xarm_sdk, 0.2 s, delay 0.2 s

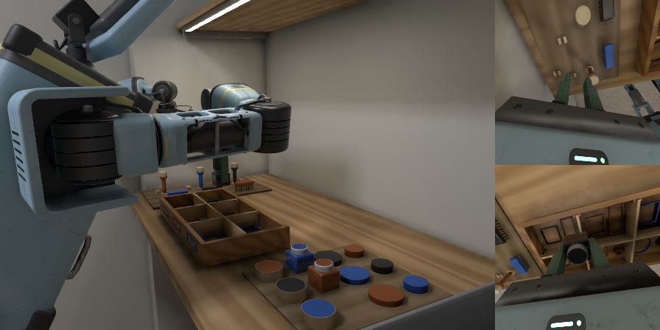R 488 32 122, 0 -1 -100, -23 -97 0, 41. L 491 353 154, 0 0 -100, -64 -77 0, 24. Base. Camera -85 -843 358, 59 78 -19, 79 -61 -4
right.set_servo_cartesian([487.5, 32.3, 122.3, 179.7, -0.3, -13.0])
right.set_gripper_position(318)
left.set_servo_cartesian([490.9, 353.4, 153.9, -180.0, 0.3, -39.5])
left.set_gripper_position(187)
base.move(0.0, 0.0, 0.0)

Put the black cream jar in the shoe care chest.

right.set_servo_cartesian([502.4, 103.2, 101.7, 180.0, -0.5, -12.9])
right.set_gripper_position(233)
left.set_servo_cartesian([490.9, 353.4, 154.4, -180.0, 0.3, -39.5])
base.move(0.0, -0.1, 0.0)
